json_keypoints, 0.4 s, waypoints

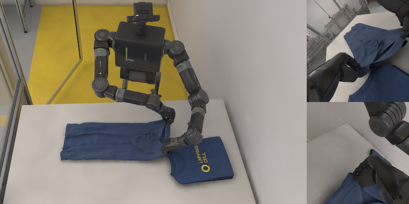R 346 238 894, 0 1 -100, -25 97 1, 0, tips 15 35 124, 21 50 125, 3 48 126, -13 47 122, -28 49 109. L 559 269 892, 0 -4 -100, -2 100 -4, 0, tips 16 -45 123, 22 -58 126, 4 -55 124, -13 -51 122, -28 -54 109. Base. Camera 1569 202 2465, -65 -3 -76, -14 99 8
{"right": {"points": [346.2, 236.8, 1013.8, 349.0, 228.0, 893.7, 344.0, 247.4, 893.8], "thumb": [15.1, 34.7, 124.4], "index": [21.2, 49.7, 125.4], "middle": [3.0, 48.1, 125.6], "ring": [-12.8, 46.6, 121.8], "little": [-27.7, 48.7, 109.3]}, "left": {"points": [559.0, 273.7, 1012.3, 558.6, 279.0, 892.0, 559.1, 259.0, 892.7], "thumb": [16.1, -44.9, 123.3], "index": [21.5, -58.3, 125.6], "middle": [3.8, -54.7, 124.2], "ring": [-12.6, -50.7, 122.0], "little": [-27.6, -53.5, 109.4]}, "base": [0.0, 0.0, 0.000]}

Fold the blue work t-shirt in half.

{"right": {"points": [353.5, 200.3, 1022.4, 354.7, 192.9, 902.2, 350.2, 212.4, 902.6], "thumb": [19.3, 69.5, 108.1], "index": [18.4, 29.7, 115.1], "middle": [4.9, 38.1, 119.7], "ring": [-12.8, 46.5, 121.8], "little": [-27.6, 48.7, 109.3]}, "left": {"points": [564.6, 236.5, 1022.7, 564.2, 244.1, 902.6, 565.2, 224.1, 902.9], "thumb": [19.0, -73.9, 107.5], "index": [19.9, -39.5, 117.5], "middle": [4.4, -47.7, 120.8], "ring": [-12.6, -50.6, 122.0], "little": [-27.7, -54.0, 109.4]}, "base": [0.0, -0.2, 0.000]}
